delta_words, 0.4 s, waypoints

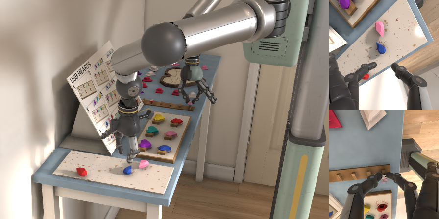R 150 830 1791, 3 99 -15, 97 -7 -22, 7, tips 0 -13 144, 23 96 135, 0 11 146, -23 96 135. L -81 776 1257, -3 100 4, 56 5 -83, 33, tips 0 26 145, 23 -103 129, 0 -25 146, -23 -103 129. Base. Camera 1669, 2 44 90, 100 -5 0

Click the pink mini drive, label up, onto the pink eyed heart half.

R left 20 up 30 near 50 tipaway 0 close 7t500512495i500493505m500483493r500493505 L down 1 near 1t500500500i500499500m500500500r500500500 B500500500
